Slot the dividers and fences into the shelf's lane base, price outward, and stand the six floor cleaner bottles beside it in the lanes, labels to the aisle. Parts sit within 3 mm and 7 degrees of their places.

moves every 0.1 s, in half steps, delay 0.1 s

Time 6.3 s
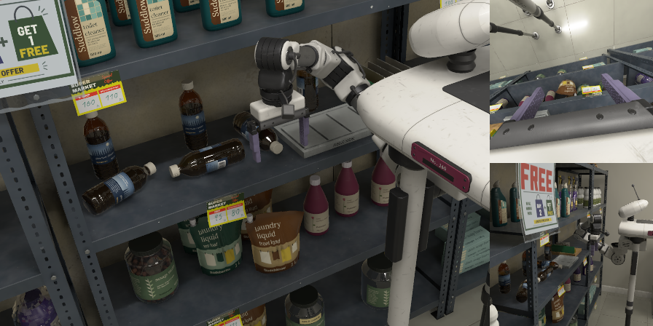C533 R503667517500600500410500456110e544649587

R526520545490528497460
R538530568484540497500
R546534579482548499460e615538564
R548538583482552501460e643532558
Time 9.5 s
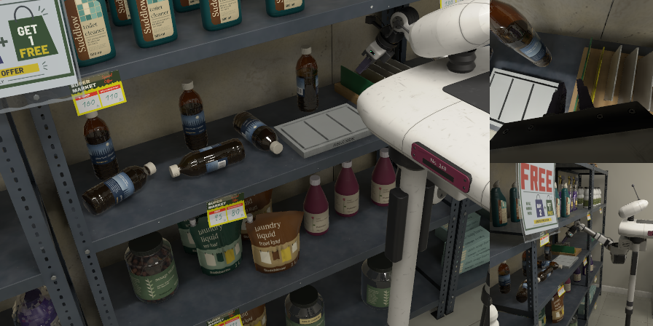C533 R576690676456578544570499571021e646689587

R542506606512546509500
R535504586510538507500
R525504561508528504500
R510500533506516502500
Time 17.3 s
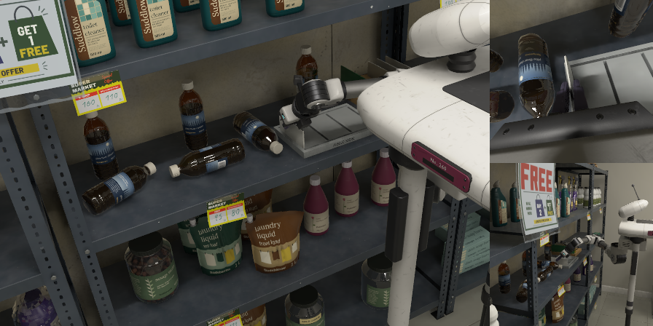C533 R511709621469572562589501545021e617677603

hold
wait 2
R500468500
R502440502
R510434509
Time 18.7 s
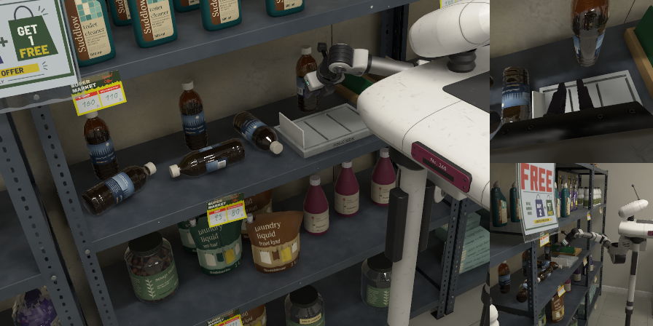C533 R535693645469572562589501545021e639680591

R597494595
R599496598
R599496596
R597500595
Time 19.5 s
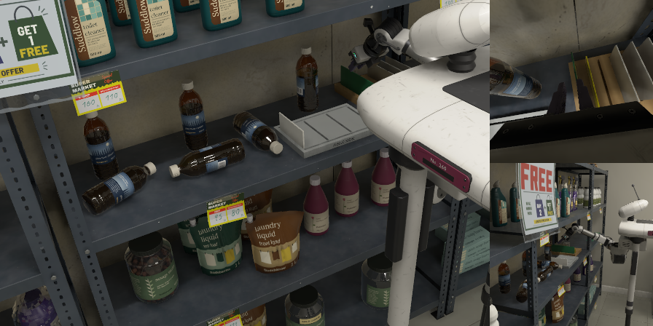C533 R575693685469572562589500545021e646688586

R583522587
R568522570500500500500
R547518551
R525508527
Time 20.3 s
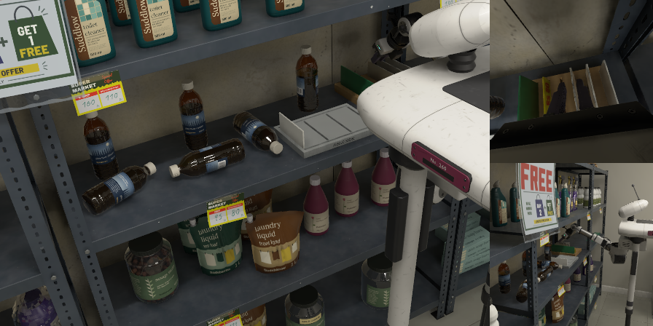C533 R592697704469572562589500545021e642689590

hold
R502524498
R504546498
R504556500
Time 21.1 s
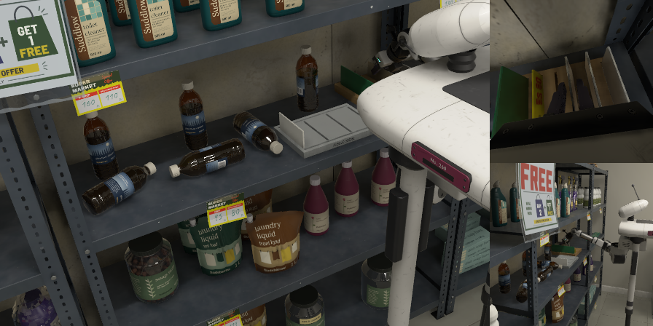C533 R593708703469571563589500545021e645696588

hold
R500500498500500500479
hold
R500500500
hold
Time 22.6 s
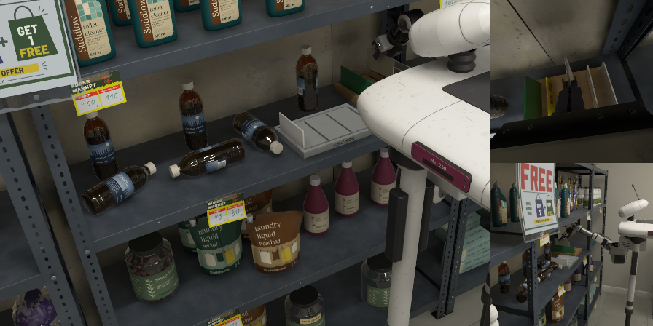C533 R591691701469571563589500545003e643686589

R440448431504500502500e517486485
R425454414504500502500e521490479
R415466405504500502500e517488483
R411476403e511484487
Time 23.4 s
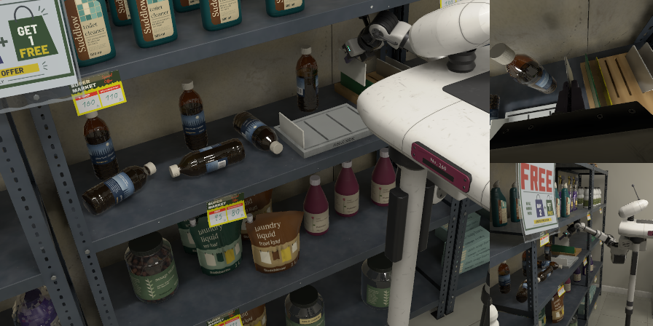C533 R559682664468568566590500544003e648681584

R411532403
R413534403496498498500
R413536401496498498500
R419538405496500498500
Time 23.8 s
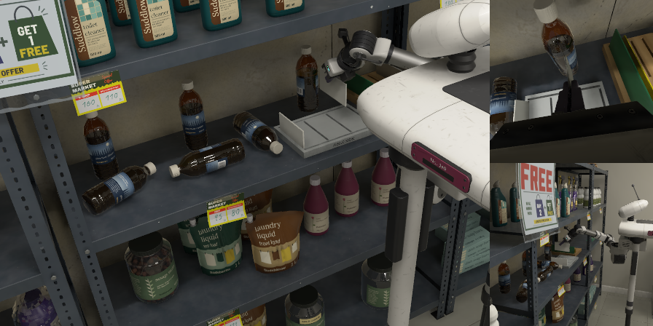C533 R541688644468569564589500545003e643677588

R430542420496500498500
R447542441
R468544464
R485544481498498500500
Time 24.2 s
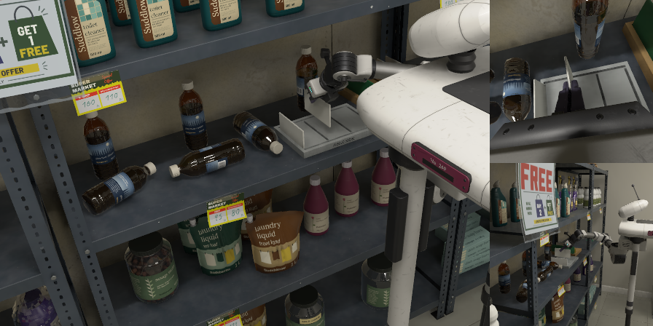C533 R530697631469571563590499545003e637676592

R494530494
hold
hold
hold
hold
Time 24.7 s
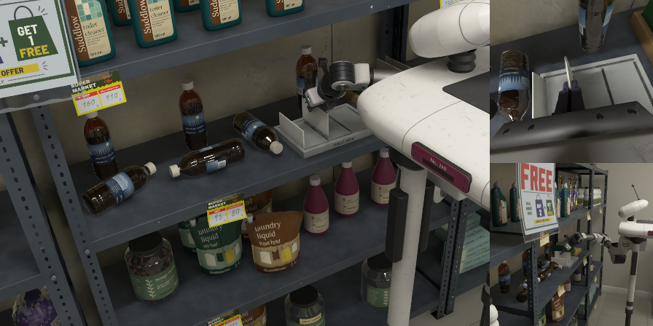C533 R530701630468571563589500545003e637678593

R500502500
R500508500498502500500
R500512500
R500512500
R500512500
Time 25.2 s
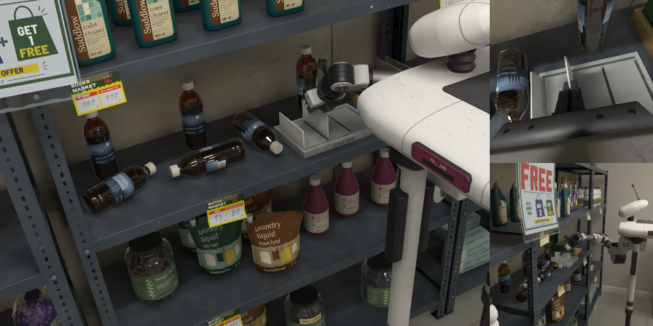C533 R529703630469572562589500545003e636678593

R500512498
R500512498
R500512500
R500514500
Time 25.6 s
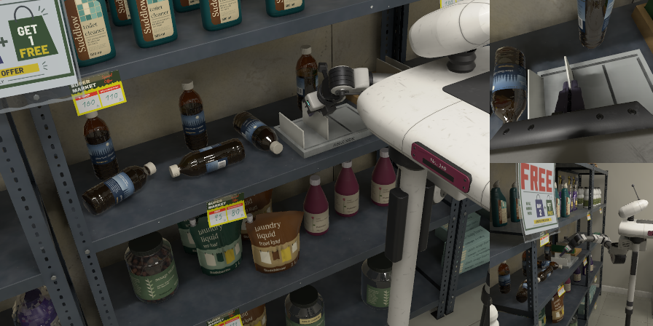C533 R529705630469572562590500545003e637679593

R500514500
R500512500
R500512500
R500512498
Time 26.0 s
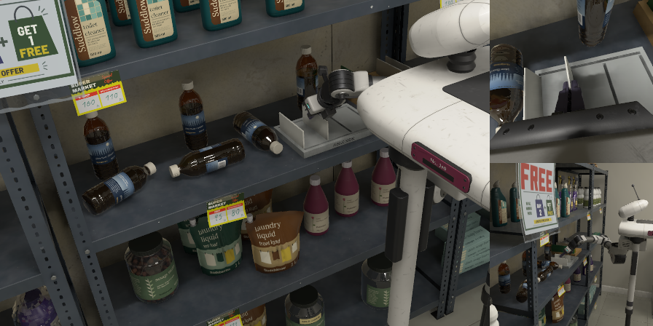C533 R529708630469572562589500545003e637681593

hold
hold
R500502500
hold
R500502500498500500518
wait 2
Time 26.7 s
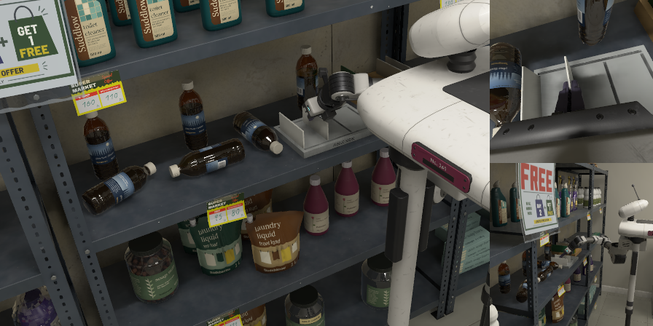C533 R529708630469572562590500545003e637681593

hold
R500500500500500500500
hold
hold
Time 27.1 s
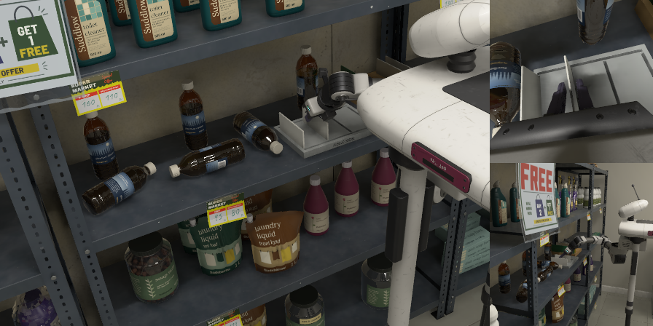C533 R529709630469572562590500545021e637682593

hold
R500470500
R502440502
R510432509
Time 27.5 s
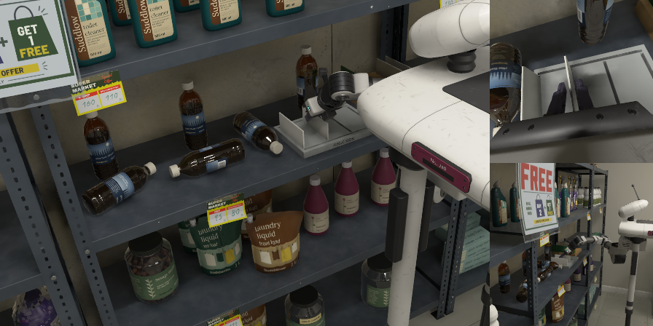C533 R529705630469572562589501545021e637679593

R521448521
R542466544
R562476568
R583482587
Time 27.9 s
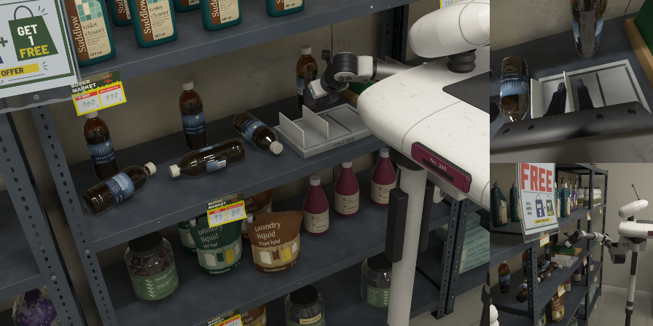C533 R535695637469572562590500544021e641678589

R593486597
R597490599
R597492601
R597494601
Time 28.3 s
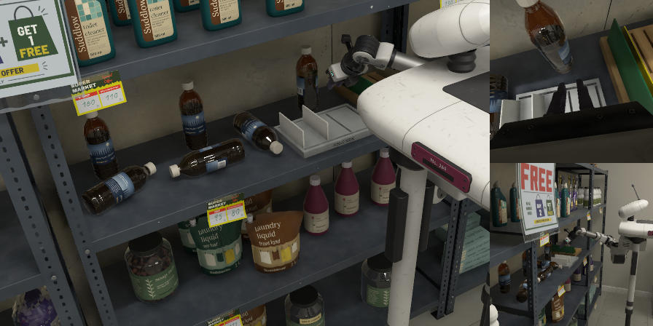C533 R554692656469572562590500545021e649683583

R597496601
R599500602
R597504601
R597510601
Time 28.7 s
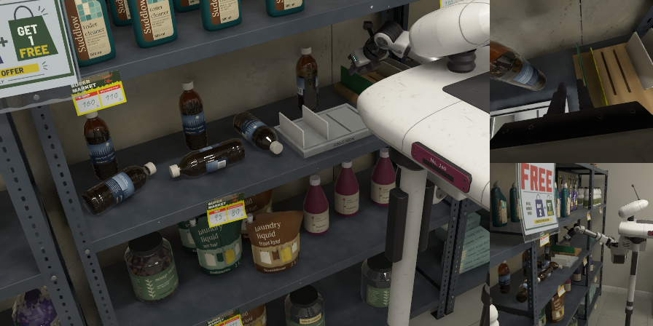C533 R573692677469572562590500545021e650687583

R595514601
R593518599
R585520593
R568518576
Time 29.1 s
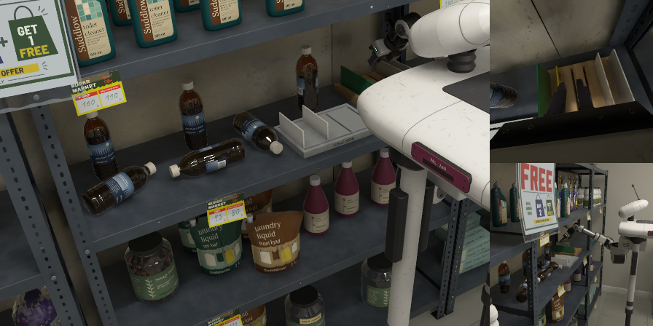C533 R593695698469572562590500544021e646688587

R549514555
R524506529
hold
R498498502500500500500
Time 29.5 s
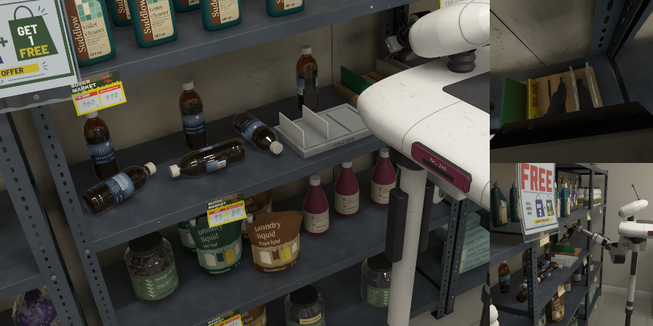C533 R601698708469572562590500544021e642688590

hold
hold
hold
R500522500
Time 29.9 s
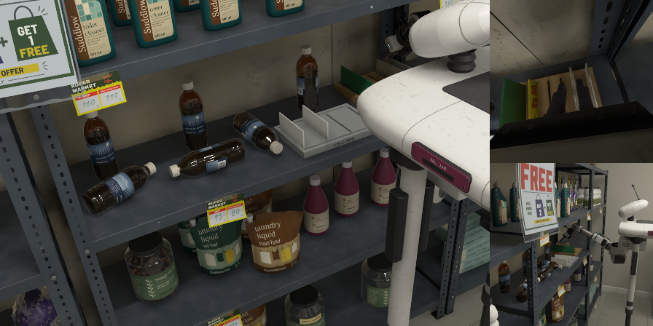C533 R601697708469572562590500544021e642688590

R502544500
R504556500
R502546500
R500526500
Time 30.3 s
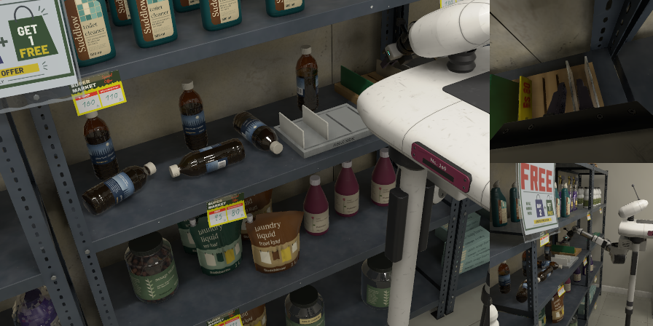C533 R602707708469572562590500544021e644693589

R500510500
hold
hold
R500500500500500500479
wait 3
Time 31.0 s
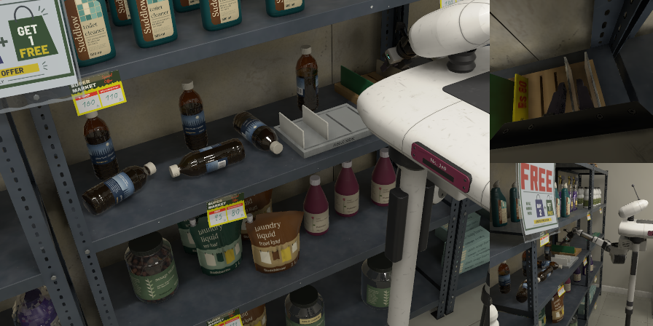C533 R602708708469572562590500544021e644694589

hold
hold
hold
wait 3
R500464500
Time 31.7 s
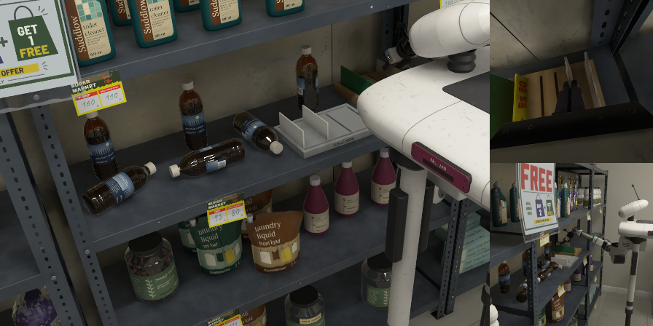C533 R602708708469572562590500544003e644694589

R500432498
R496416494
R489430489502500498500
R469442474504500500500
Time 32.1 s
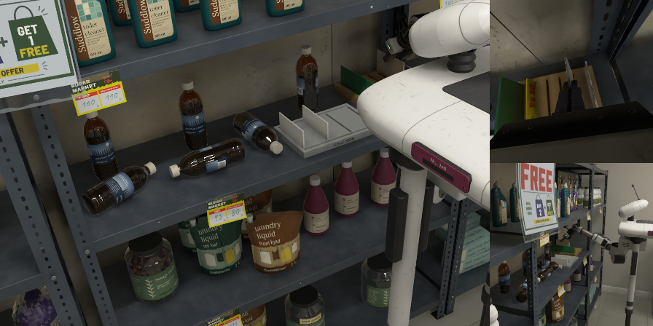C533 R601695707469572562590500544003e642686590

R450450453504502500500
R432454430504502500500e523490479
R419456413504502500500
R411464405504502500500
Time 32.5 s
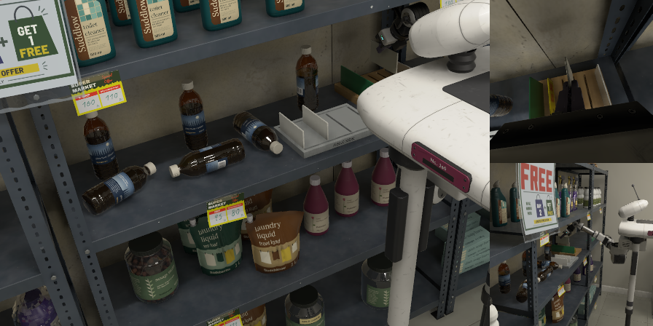C533 R590685696470570565590498543003e647683585

R411470399
R412484393
R412498391498498502500
R416516391
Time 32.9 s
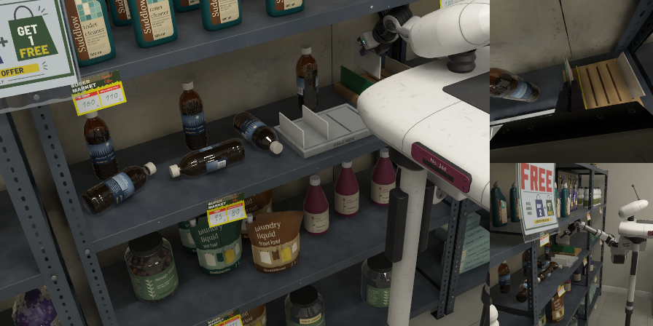C533 R573680675471569567591498542003e650679581

R420528391496498502500
R424542392494498500500
R428550396494496500500
R437556410494496500500
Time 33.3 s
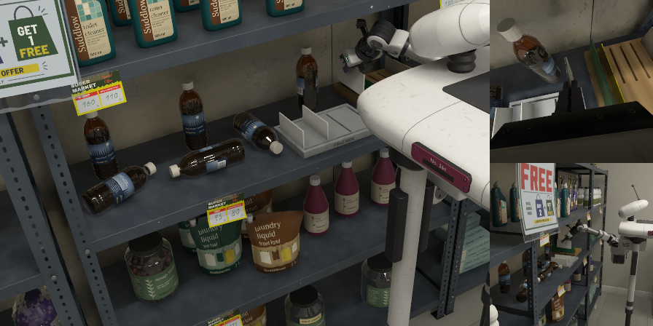C533 R557686653470570565590499543003e651679580

R452558429494498500500
R470556456
R485550479
R494532494
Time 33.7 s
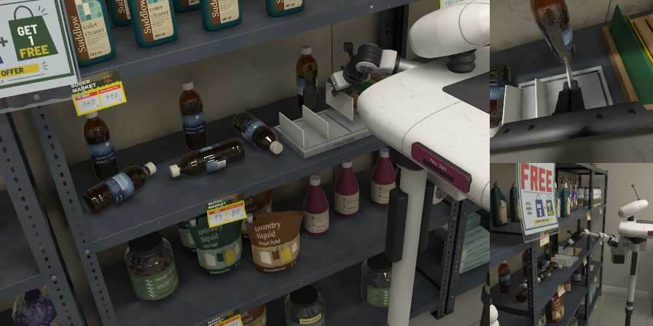C533 R548698640469572563590500544003e651681581

hold
hold
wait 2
R500500500
R500506500
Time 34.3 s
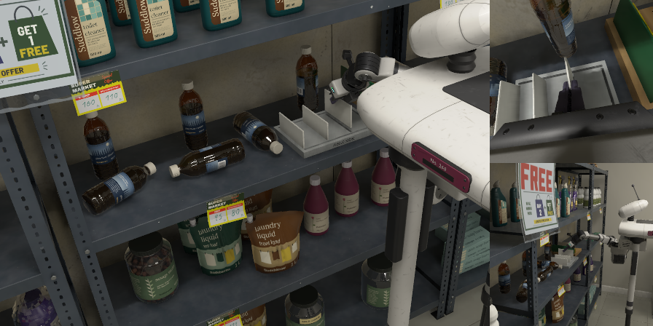C533 R548700640469572562590501544003e651682581

R502510500
R502512498
R502512498
R500512498
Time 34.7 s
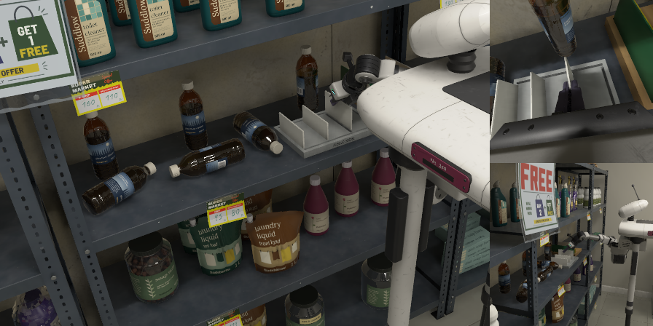C533 R548703640469572562590500545003e651683581

R500512500
R500512500
R500512500
R500514500
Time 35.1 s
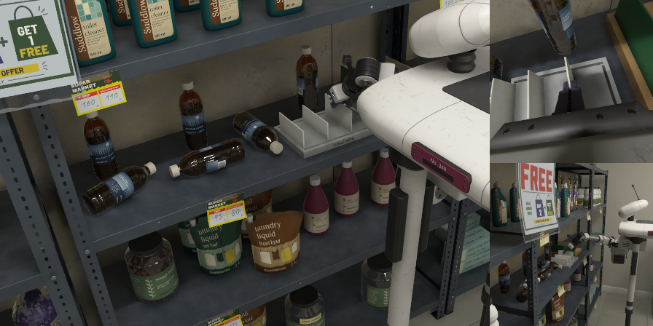C533 R548704640469572562590501544003e651685581

R500518498
R502514498
R502512498
R500510498498500498500
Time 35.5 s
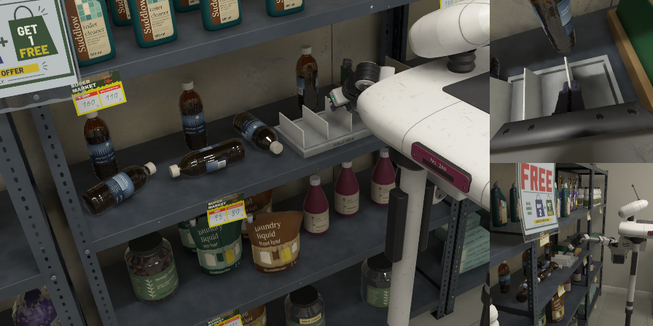C533 R548707640468571563590501544003e652686581

hold
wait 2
R502500498500500500518
hold
hold
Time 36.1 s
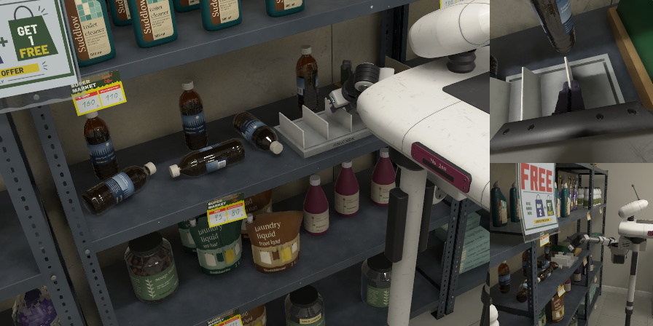C533 R548708640469572563590500544003e652686581

hold
hold
R500500500
hold
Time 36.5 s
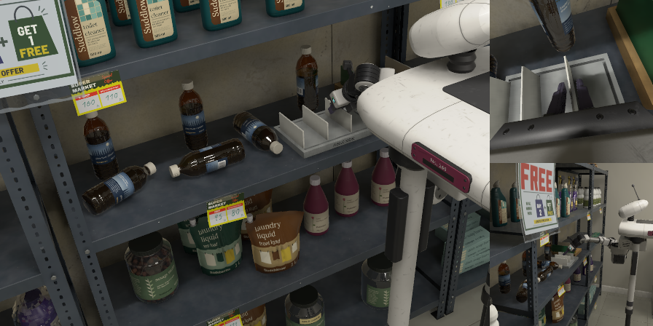C533 R548708639469572562590500544021e652686581

hold
R500470500
R500442502
R506434506
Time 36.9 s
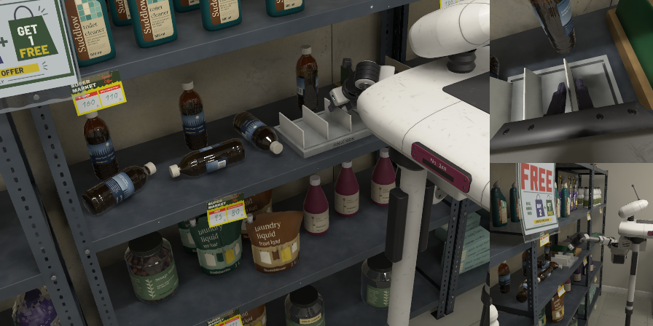C533 R548703640469572562590500544021e651683581

R515450517
R532464536
R547474555
R566480576
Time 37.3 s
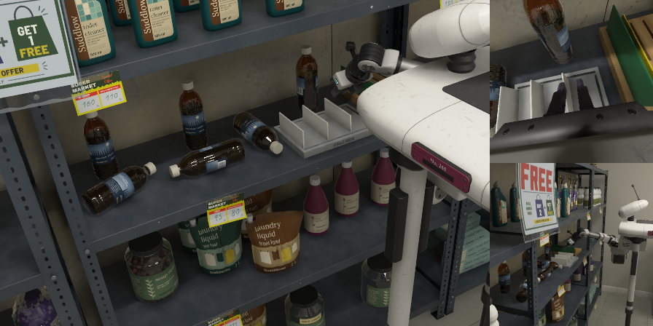C533 R554694646469572562590500544021e652681580

R579486590
R587490597
R587494597
R587498597
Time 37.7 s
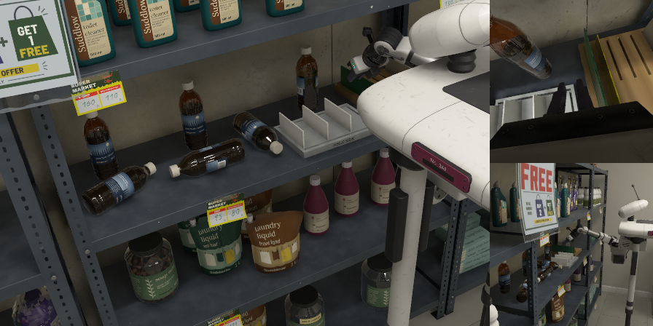C533 R570692665469572562590500544021e654684578

R587500599
R587504599502500500500
R585508597
R585512597
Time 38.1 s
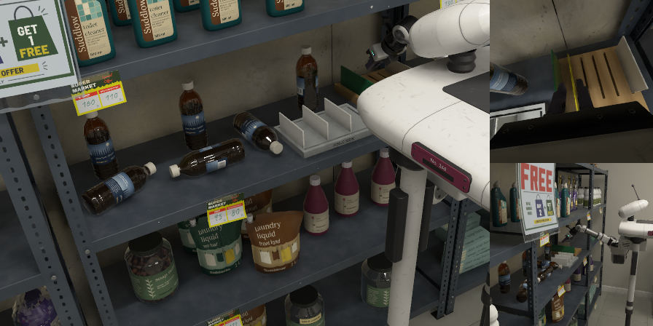C533 R588693686469572562589500545021e652687580

R583512597
R581514595
R575516588
R560514571
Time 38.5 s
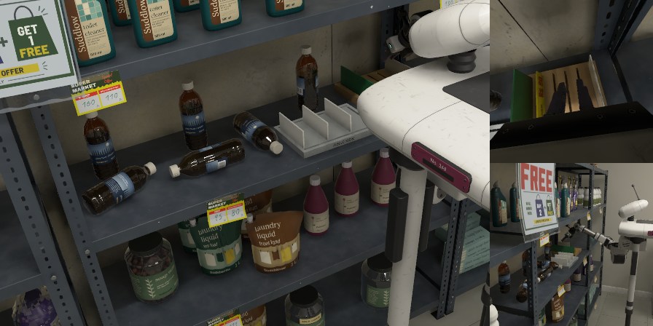C533 R605696705469572562589500545021e645687587

R543510550
R523506525
R507502510
R500500502500500500500
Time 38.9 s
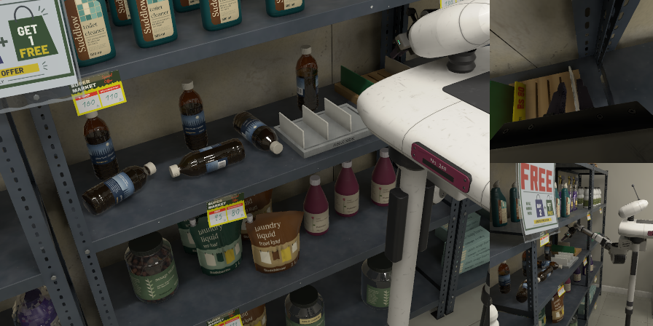C533 R611698712469572563590500545021e641687591

hold
hold
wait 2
R498522500
R498544500
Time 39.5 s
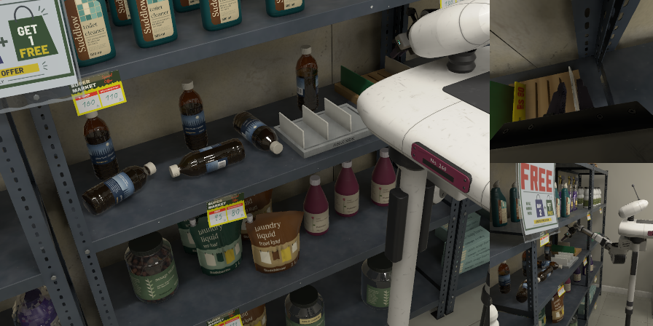C533 R610698712469572562589500545021e641687591

R500556502
R500544502
R500526500
hold
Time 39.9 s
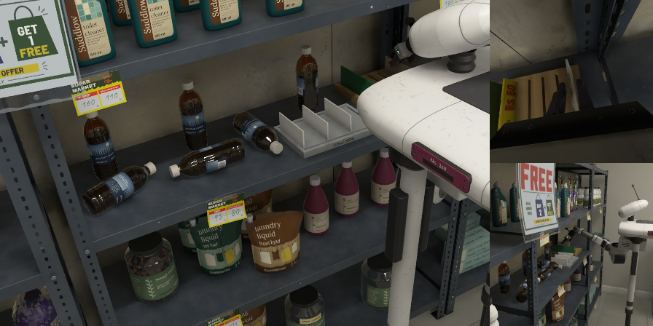C533 R610707712469572562589500545021e642692590

hold
hold
R500500500500500500479
hold
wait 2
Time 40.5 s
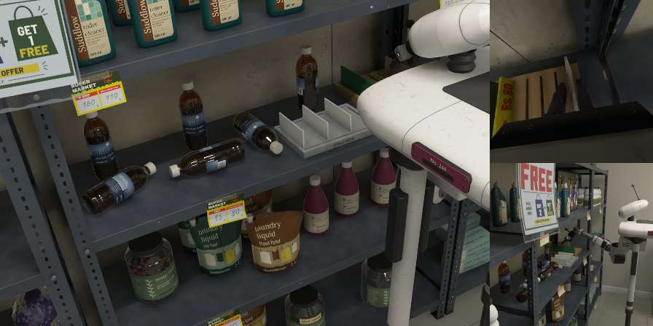C533 R610708712469572562589500545005e643692590

hold
hold
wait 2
R500466500
R498434500
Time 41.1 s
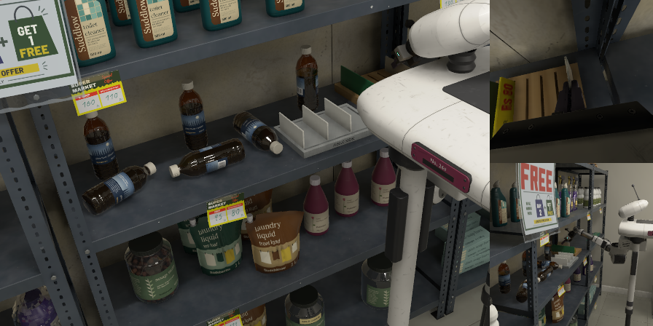C533 R610706712469572562590500544003e642691590

R496420496
R493432490
R481448475502502500500
R464458458506504502500
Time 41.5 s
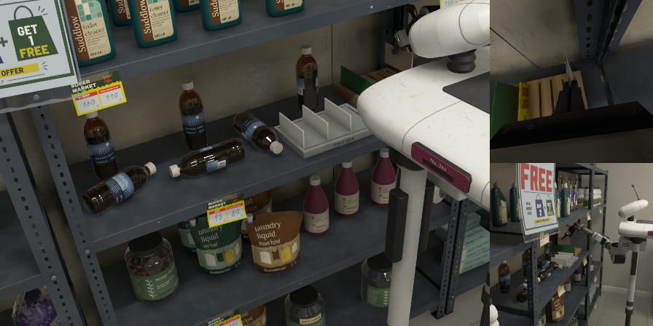C533 R608692710469571563590500544003e642684590

R446468433508504502500e548510459
R431470414508502502500e551516453
R421470402508502502500
R419466397
